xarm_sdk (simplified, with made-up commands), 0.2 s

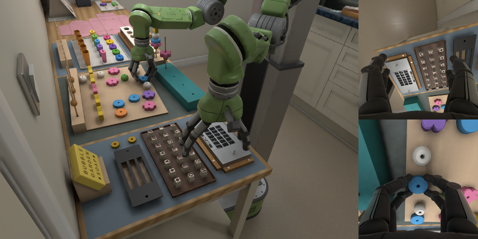R 398 -143 25, 4 1 -100, 99 16 4, 21, tips 19 -18 146, 18 19 146, -18 19 146, -18 -20 146. L 347 424 148, 0 0 -100, 98 -18 0, 126, tips 18 74 147, 18 -74 147, -18 -74 147, -18 74 147. Base. Camera 581 799 576, -27 -72 -64, -94 34 2
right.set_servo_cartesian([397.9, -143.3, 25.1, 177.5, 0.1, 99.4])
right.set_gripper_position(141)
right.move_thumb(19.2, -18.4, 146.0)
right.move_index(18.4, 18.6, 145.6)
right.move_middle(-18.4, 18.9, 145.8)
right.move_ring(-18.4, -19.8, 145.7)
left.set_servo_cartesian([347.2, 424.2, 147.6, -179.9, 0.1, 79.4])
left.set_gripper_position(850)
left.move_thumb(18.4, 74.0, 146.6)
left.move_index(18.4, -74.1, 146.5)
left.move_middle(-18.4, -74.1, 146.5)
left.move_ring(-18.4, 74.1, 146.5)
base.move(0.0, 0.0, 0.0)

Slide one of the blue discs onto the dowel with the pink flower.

right.set_servo_cartesian([395.3, -143.6, 51.8, 177.4, 0.1, 99.4])
right.set_gripper_position(40)
right.move_thumb(18.6, -3.2, 139.9)
right.move_index(18.4, -2.2, 136.7)
right.move_middle(-18.4, -2.6, 137.0)
right.move_ring(-18.4, 1.8, 136.9)
left.set_servo_cartesian([347.3, 424.2, 147.6, -179.9, 0.1, 79.4])
base.move(0.1, 0.0, 0.0)
